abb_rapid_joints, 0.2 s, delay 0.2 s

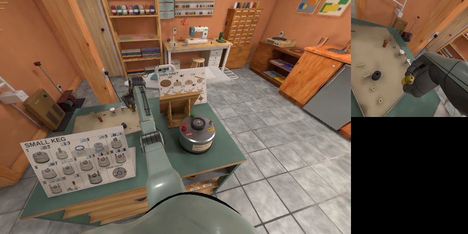R joints -41 55 65 16 -86 -24, 611 562 143, 0 0 -100, 36 93 0, 22, tips 19 36 148, 30 78 150, 8 76 150, -13 52 68. Torso joints 525. Base. Head 21 45. Camera 106 30 707, 66 25 -71, 36 -93 0
MoveAbsJ [-41.1,54.9,64.7,16.2,-86.1,-24.0], vmax, fine, tool0;
g_MoveTo 22.0;
Set_thumb [19.3,35.6,148.4];
Set_index [30.5,77.6,150.1];
Set_middle [7.8,75.7,150.1];
Set_ring [-13.5,52.2,67.6];
Set_torso [524.7];
Set_base [0.0,0.0,0.0];
Set_head [21.1,45.1];

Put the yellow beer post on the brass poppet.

MoveAbsJ [-41.2,54.4,64.7,16.2,-85.5,-24.2], vmax, fine, tool0;
g_MoveTo 7.2;
Set_thumb [18.9,47.6,145.4];
Set_index [29.5,71.3,148.5];
Set_middle [7.6,68.9,147.7];
Set_ring [-13.4,52.3,67.6];
Set_torso [570.2];
